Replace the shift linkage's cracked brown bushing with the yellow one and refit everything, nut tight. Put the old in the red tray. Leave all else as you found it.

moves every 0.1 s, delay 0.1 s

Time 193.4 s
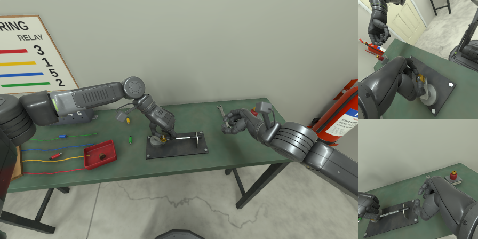C546 R538600340429564529537500593005t517533606i518562608m507544574r490541566l479539559e624590257 L486620341500600500403500524010t519471606i518438607m507455563r490457556l478458551e404559305 E502545

L499499499500461499500t500498500i499499501m500500501r500501501l500500501e484474490
L499499499500465500500
L499499499500467500500e494478495
L499499498500468500500i500499500e495497496
L499499498500468500500e492514495
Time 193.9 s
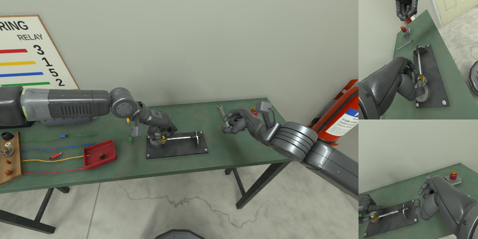C546 R538600340429564529537500593005t517533606i518562608m507544574r490541566l479539559e624590257 L485619341500600500408500460008t519470606i518437608m507455564r490458557l478458552e396547300 E502545

L499500499500464500500e495534496
L498499501500458500500e499540498
L498499501500452500500m500501504r500501502l501502502
L499499500501449500500
L499499499501449500500
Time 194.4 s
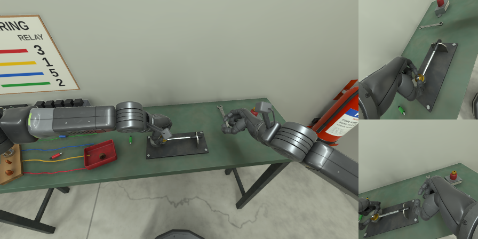C546 R538600340429564529537500593005t517533606i518562608m507544574r490541566l479539559e624590257 L485620340500600500457500410008t519469606i518437607m507456566r490458558l478460553e396561300 E502545

L500500499500448500500t499500500m500500504r500500502l500500502e538512521
L500499499500459501500m500500505l500500502e535502519
L500499499500478501500r500500502
Lm500500503r500500502l500500502
hold
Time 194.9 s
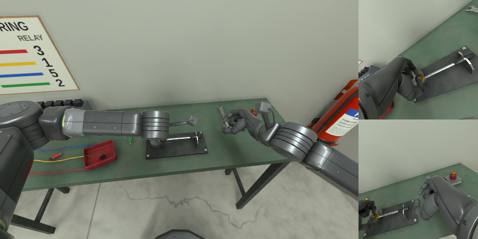C546 R538600340429564529537500593005t517533606i518562608m507544574r490541566l479539559e623590257 L484620340501600501521501402008t518469606i518437608m507456572r490459561l478460555e410565308 E502545

Lt499500500m500500502r500500502l500500502
Lt499497500i500502500r500501504l501501503
Lt499495500i500505500
L499499499500501500500
L499499499500503500500t500497500i500505500
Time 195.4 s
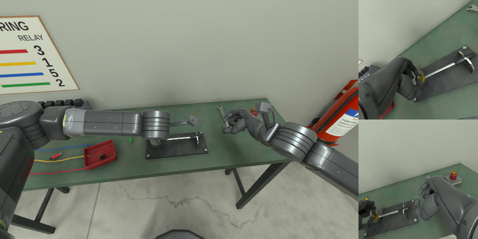C546 R538600340429564529537500593005t517533606i518562608m507544574r490541566l479539559e624590257 L484620340500600500520500402003t517466606i518439608m507456574r490459565l479461559e410565308 E502545

L499499499500504500500t501499498i501503498
L499500499500504500500t502490493i503511493m500500498r500500498l500499498
L499500499500505500500t502482488i504518487m500500497r500500497
L500499499500507500500t503479487i504520486m500500497l501500497
L500499499500510500500t503478486i503521486m500500497r500500497l501500497
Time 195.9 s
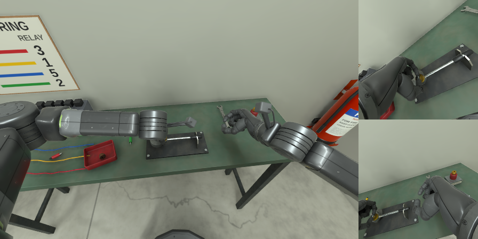C546 R538600340429564529537500593005t517533606i518562608m507544574r490541566l479539559e624590257 L484620340500600500513500401001t517465605i520441607m507456572r490459563l479461558e409565307 E502545

L500499500500523500500m500500497r500500497
L500499500500535500500t503479487m500500497l500500498e472490486
L500500500501542500500t503480488i504520487m500500497r500500497l500500498
L500500500501543500500t503482489i504519488m500500497l500500498
L500500500500543500500t503483490i504517489m500500497r499499497l500499498e481486488
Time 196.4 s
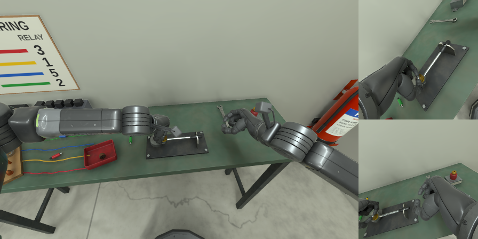C546 R538600340429564529537500593005t517533606i518562608m507544574r490541566l479539559e624590257 L485619341500600500461500408001t517465606i519441608m507456567r491460559l479461554e399561302 E502545

L501500499500543500500t503484491i503516490m500500497
L501500500500540499500t502485491i503515490l500499499e495483497
L501500500500537499500t502486492i503515491m500499498r500499499l500499499
L501500500501535500500i502514491
L502500499501536500500r500499499l500499499
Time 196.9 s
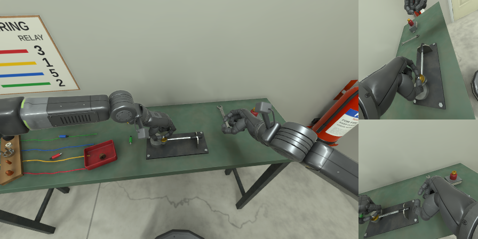C546 R538600341429564529537500593005t517533606i518562608m507544574r490541566l479539559e624590257 L485620341500600500411500455001t517465606i520442608m507456563r490458557l478459552e394554299 E502545

L502500498500537500500t502487493i501513492r500499499
L502500498500540500500
L501500498500543500500
L501500498500544500500t502487493i503512493
L501500498500542500500
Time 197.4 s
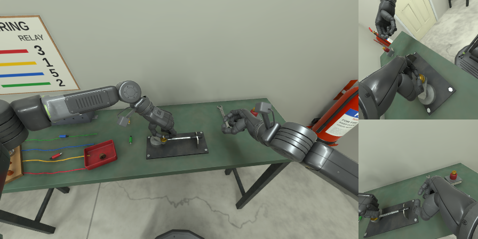C546 R538600341429564529537500593005t517533606i518562608m507544574r490541566l479539559e624590257 L485620341500600500403500523002t518466606i518442608m507455563r490457556l478458551e400560303 E502545

L501500497500533500500i501511493
L501500497500523500500t500488494
L502500498500516500500
L503500500500512500500
Lt504488494
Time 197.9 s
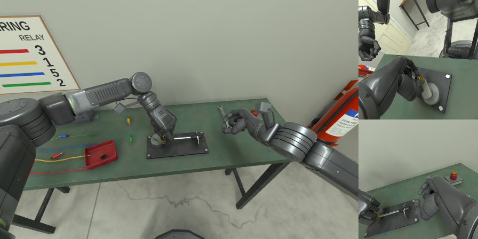C546 R538600341429565529537500593005t517533606i518562608m507544574r490541566l479539559e624590258 L485620340501600499423501564002t517466606i519442608m507455563r490457556l478458551e412564309 E502545

Lt503488494
hold
hold
L501499500500500500500t503486493i502512492
hold
hold
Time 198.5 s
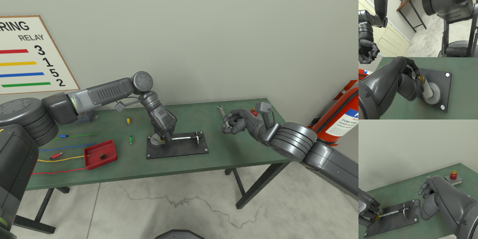C546 R538600341429564529537500593005t517533606i518562608m507544574r490541566l479539559e624590257 L485620340502600499426502567001t519466606i524444607m507455563r490457556l478458551e413564309 E502545

hold
hold
L500499499500500500500
hold
hold
hold
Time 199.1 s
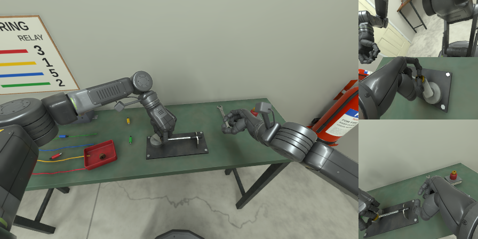C546 R538600340429564529537500593005t517533606i518562608m507544574r490541566l479539559e624590257 L485620340502600499426502567000t519465607i527446606m507455563r490457556l478458551e413564309 E502545

hold
L501500499501498501500t501493496i495505496
L502500499501496502500t501500500i498501499
L503500499500491502500t500501500i501500500
L502500500500486501500t500502500i503499500
L501500500500481501500t499503500i502497500
L499500500500477501500t499503500i502496500m500500501
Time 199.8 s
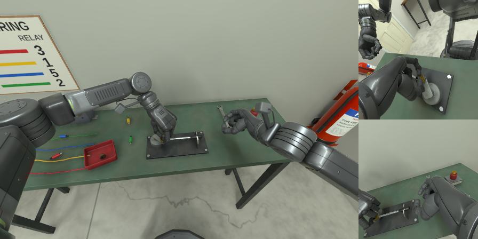C546 R538600340429564529537500593005t517533606i518562608m507544574r490541566l479539559e624590257 L486620340501600499418501558002t520467607i526445606m507455563r490457556l478458551e410564308 E502545

L499499499500476500500t498504500i497494501m500501505r500502503l500501501e480495490
L498499499500477500500t498503500i496495501m500500506r500502506l501503503
L499498499500486500500t498502500m500501505
Lt499499500i496498501m500501504r500500504l501501505
L500499499501499500500t500498500i497499501m500501504r500500503
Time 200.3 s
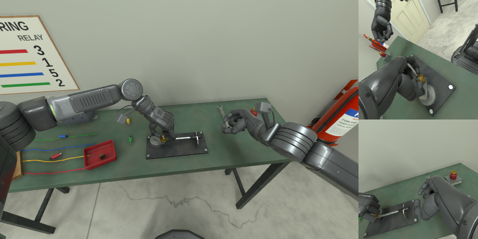C546 R538600340429564529537500593005t517533606i518562608m507544574r490541566l479539559e624590257 L485620340500600499403501525010t518472606i524438607m507456569r490460561l479461554e402563304 E502545

Lt500498500i496499500m499500504
Lr500500502l500500502
Li498500500r500500502l500500502
Lm500500501
Lt500495500i499505500l500500502
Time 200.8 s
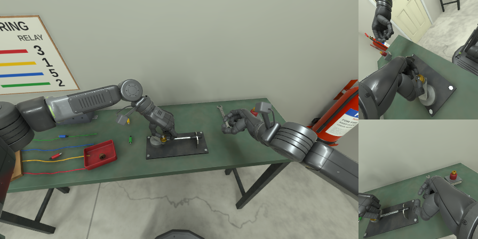C546 R538600340429564529537500593005t517533606i518562608m507544574r490541566l479539559e624590257 L485620340500600500403500524008t518470606i519437608m506457574r490460565l479461558e402563303 E502545

Lr500500501
L499499500500501500500i500505500
Lt500502500i501505500
L500500499500501500500i500503500
L500500499500501500500t501493495i502508495m500500499r500500499l500500499
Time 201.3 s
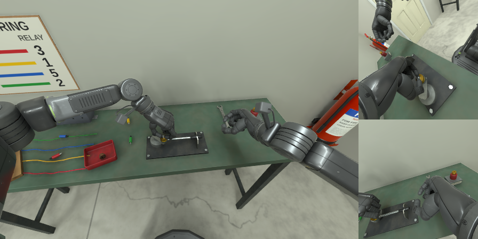C546 R538600340429564529537500593005t517533606i518562608m507544574r490541566l479539559e624590257 L485620341500600500403500525003t518468607i519442608m506457574r490460566l478461560e402563304 E502545

L499500499500502500500t502483490i503515489m500500497r500500497l501500497
L499500499500502500500t503477486i505520485
L499499498500504500500i504520485m500500497r500500497l501499497
L500499498500506500500t502476485i504522484m500500497r500500497l501500497
L500500499500509500500m500500497r500500497
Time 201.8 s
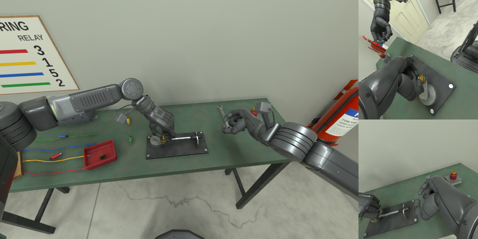C546 R538600340429564529537500593005t517533606i518562608m507544574r490541566l479539559e624590257 L485620341500600500404500529002t518466606i519443608m506457571r490460563l479461556e403563304 E502545

L500500498500511500500i505522483m500500497r500500497l500500498
L500500498500512500500
L500500498500513500500m500500497r500499497l500500498
L500500498500513499500
L500500498500513499500m500500497l500499498
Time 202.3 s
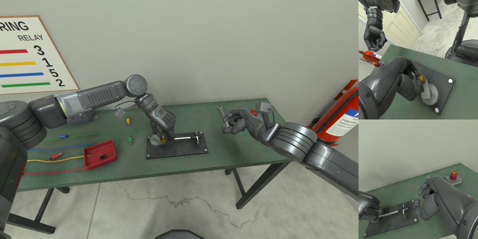C546 R538600340429564529537500593005t517533606i518562608m507544574r490541566l479539559e624590257 L485620340500600500412500547001t519466607i518443608m506457566r491459559l479461553e407564306 E502545

L500500498500510500500m500499498r499499498
hold
L500500498500502500500
Lm500499499r500499499l500499499
hold
hold
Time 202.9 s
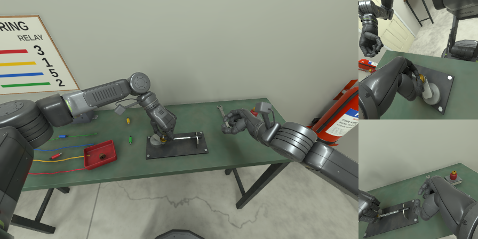C546 R538600340429564529537500593005t517533606i518562608m507544574r490541566l479539559e624590257 L485619340500600500417500556002t519466607i518443608m506455563r490458556l478459551e410564307 E502545

L500500498500505500500
L500500498500509500500e508498504
L500501498500512500500
L500501498500514500500
L500501498500515500500
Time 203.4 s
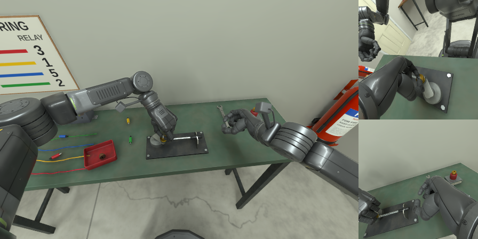C546 R538600340429564529537500593005t517533606i518562608m507544574r490541566l479539559e624590257 L486619340500600500425500566003t520466607i518443609m506455563r490458556l478459551e412564309 E502545

L500501497500515500500
L500501497500510500500
hold
hold
L499499499500500500500
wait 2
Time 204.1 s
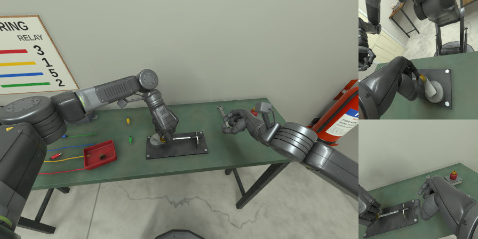C546 R538600340429564529537500593005t517533606i518562608m507544574r490541566l479539559e624590257 L486619340500600499436500577003t521466607i518442609m506455563r490458556l478459551e417564310 E502545

hold
Rt500498500i500502500 Lt499480488i505520485
Rt500493501i499507500 L499500498t499491495i502510494
Ri499506500 L500501498500501500500t500501500i500500501
Rt500495500 Li500499500
Lt500502500i500498500
Lt500503500i500497500
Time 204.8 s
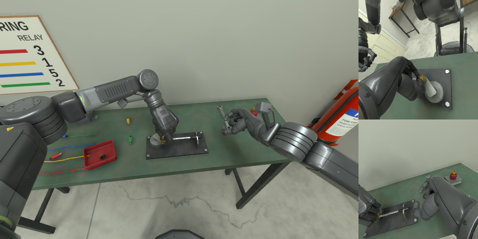C546 R538600340429564529537500593015t517526607i517568608m507544574r490541566l479539559e624590257 L486619340500600499436500577004t522468607i518443609m506455563r490458556l478459551e417564311 E502545

Lt500505500i499494500m500500501
L499500499t497506500i498491500m500501505r500502503l501502503
Lt496505500i499491500m500502507r500502506l501502505
Lt495503500i499495500m500502508r500501505l500501504
Lt496502500i500501500m500500506r500500503l500500502
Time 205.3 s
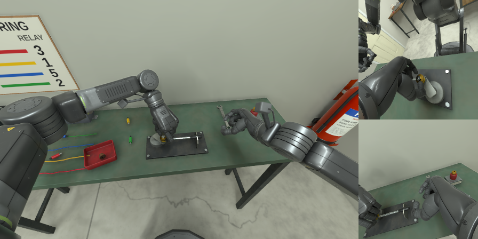C546 R538600340429564529537500593015t518526606i517568608m507544574r490541566l479539559e624590257 L486620340500600499436500577014t519474606i517433608m506457568r490460560l479461554e417564311 E502545

R503500503497505498500 Lt498498500m500500504r500500502l500500502
R507501509493511494500 Lt500497500r500500502
R509502513490514492500 L499498499t501496500r500500502
R510503514489515492500 L499497499r500500502l500500502
R510503513489514492500 L499495499t502497499r500500502
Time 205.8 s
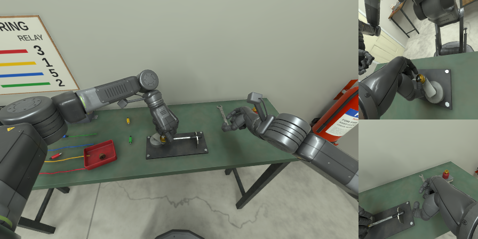C546 R541602345439573531551506586015t518526606i517568608m507544574r490541566l479539559e620591263 L486620340500600499436500577012t516473607i517434608m506457573r490459563l478461557e417564311 E502545

R510503513489514492500 L500491498m500499501r500500502
R510503513489515491500 L499482499l501500501
R510503514490515491500 L499473499t500501500
R509503514490515491500e482489529 L497472500498495498500
R509504514489514492500e487480528 L496478499495489497500
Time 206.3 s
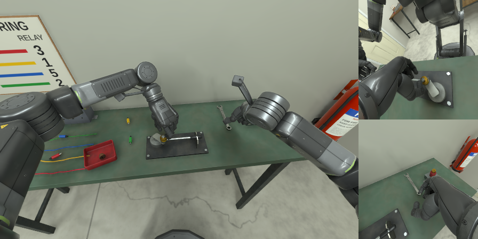C546 R548604352458586529573512568015t518526606i517568608m507544574r490541566l479539559e611590278 L486612340500600499436501577010t518471606i517434608m506456574r490459566l479461559e417562311 E502545

R509505514489514492500e489474527 L493484500493484496500
R509506513490515492500e488474525 L491487500493483496500
R509508512490515491500e485475524 L489490499492482496500
R508510511489515491500e483477523 L488492499493482496500
R507513510489514492500e481478522 L486494499493482496500
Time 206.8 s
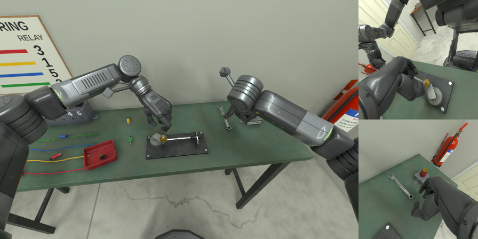C546 R554609359478595520589511544015t518526606i517568608m507544574r490541566l479539559e604579291 L482605340509599488417514555011t518471606i517434608m506456574r490459566l479461559e408561307 E502545

R506514509490514492500e479479521 L485495499492482496500
R504515508490514492500e476481520 L485496499492483496500
R503516506490515492500e473484519 L486497499493483496500
R502519504491513493500e474489516 L485499499493483496500
R502522503493510494500e477494512 L485499499493482496500
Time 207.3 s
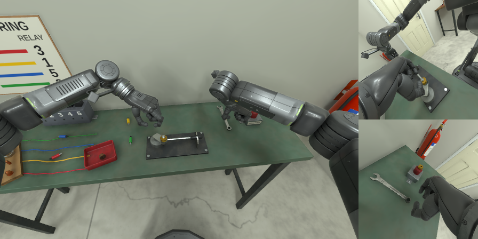C546 R557617363496600505598503518015t518526606i517568608m507544574r490541566l479539559e593569301 L475603339521596480406525524011t518471606i517434608m506456574r490459566l479461559e397563299 E502545

R501522501496506497500e484497508 L485499499493482496500
R501519500e492497504 L486498499493482496500
R501512499500500500500e497498502 L486498498493483496500
L486498498493483496500
L485499498493482496500
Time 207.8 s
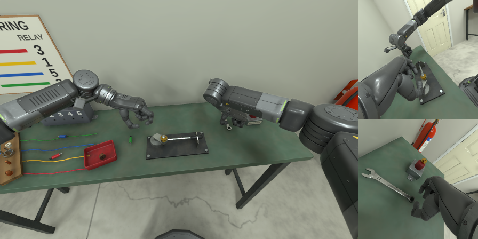C546 R558627363500600500599500510015t518526606i517568608m507544574r490541566l479539559e587566305 L468602339534591477406533490011t518471606i517434608m506456574r490459566l479461559e386564289 E502545

L485498499493482495500e482497478
L486499498492482495500
L486499498492483496500
L486499498493483497500
L486498498493482496500
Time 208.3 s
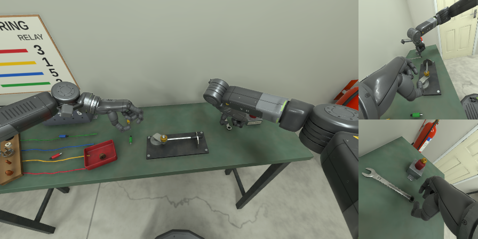C546 R558627363500600500599500511015t518526606i517568608m507544574r490541566l479539559e587566305 L461602339549585478418536456011t518471606i517434608m506456574r490459566l479461559e377564278 E502545

L486499498493482496500
L486499498493483496500
L487498498493483496500
L487499497493482496500
L486498497493482496500
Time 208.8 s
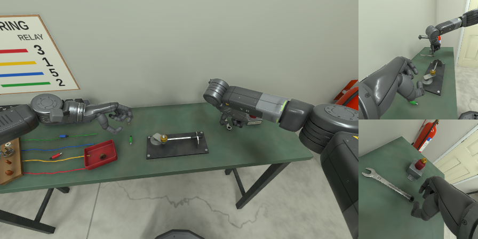C546 R558627364500600500599500511015t518526606i517568608m507544574r490541566l479539559e587566305 L454601339561578485439534428011t518471606i517434608m506456574r490459566l479461559e370562266 E502545

L486498497493483496500
L487498498493483496500
L487499498492483496500
L487498497492482496500
L487498497493482496500
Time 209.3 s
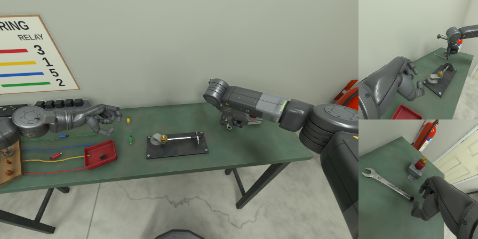C546 R558627364500600500599500511015t518526606i517568608m507544574r490541566l479539559e587566305 L447601339569572495467526409011t518471606i517434608m506456574r490459566l479461559e366558255 E502545

L487498497493482496500
L487498497493483497500
L487498497493483497500
L488498498493483496500
L488498497492483496500
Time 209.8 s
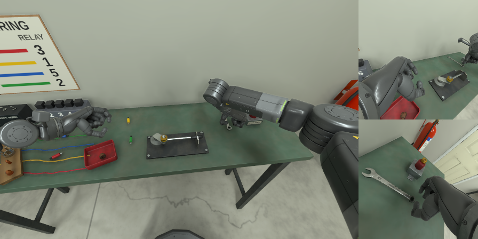C546 R558627364500600500599500511015t518526606i517568608m507544574r490541566l479539559e587566305 L440601338573568509498515401011t518471606i517434608m506456574r490459566l479461559e364555246 E502545

L488499497492483496500
L491498498495487497500
L496498499498493498500
hold
hold
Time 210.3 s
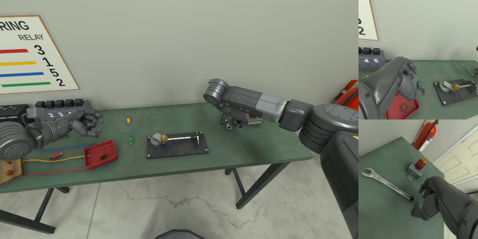C546 R558627364500600500599500511015t518526606i517568608m507544574r490541566l479539559e587566306 L435600338574565519520506402011t518471606i517434608m506456574r490459566l479461559e363553241 E502545

hold
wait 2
R502499499 L502499499
L503499499
hold
hold
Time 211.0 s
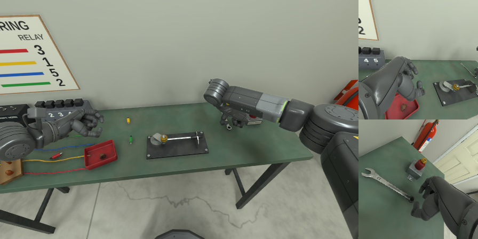C546 R558627364500600500599500511015t518526606i517568608m507544574r490541566l479539559e587566305 L435600338574565519520506402011t518471606i517434608m506456574r490459566l479461559e363553241 E502545

L500498499499499500500
L496498498497494499500
L492498497495488498500
L493498498496490498500
hold
